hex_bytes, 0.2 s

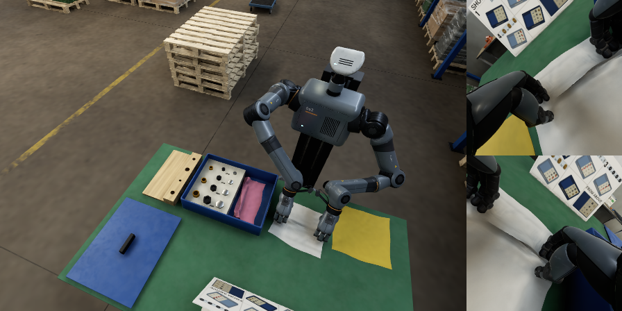R 283 1128 583, 3 100 5, -42 6 -90, 25, tips 17 25 124, 25 64 124, 6 69 124, -14 68 121. L 439 1127 509, 3 100 6, 43 -6 90, 24, tips 17 -26 124, 25 -63 123, 6 -69 125, -15 -68 121. Base. Camera 1985, 2 76 65, 100 -3 0

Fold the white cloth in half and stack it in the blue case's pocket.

800800800800800800BBC8008008008008218098008008008008008008017E87CB800800800BDE8008008008007DD8118008107FA800800800800800800
